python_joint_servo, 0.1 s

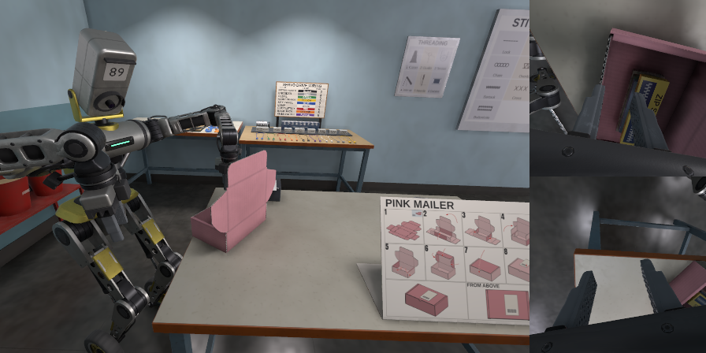R joints 122 60 -110 98 -67 91 -4, 436 -290 213, 0 14 -99, -65 76 10, 50. L joints 107 35 -107 93 -77 82 -46, 475 156 127, 0 0 -100, 98 -20 0, 30. Torso joints 348. Base. Camera 900 -600 541, -32 87 -39, 93 36 4
right.servo_j([2.135, 1.052, -1.922, 1.712, -1.172, 1.593, -0.067])
right.gripper.move(0.050)
left.servo_j([1.866, 0.616, -1.868, 1.626, -1.337, 1.439, -0.809])
left.gripper.move(0.030)
torso.move(0.348)
base.move(0.000, 0.000, 0.000)

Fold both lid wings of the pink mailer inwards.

right.servo_j([2.118, 1.038, -1.906, 1.716, -1.180, 1.546, -0.089])
right.gripper.move(0.042)
left.servo_j([1.873, 0.639, -1.851, 1.445, -1.320, 1.511, -1.002])
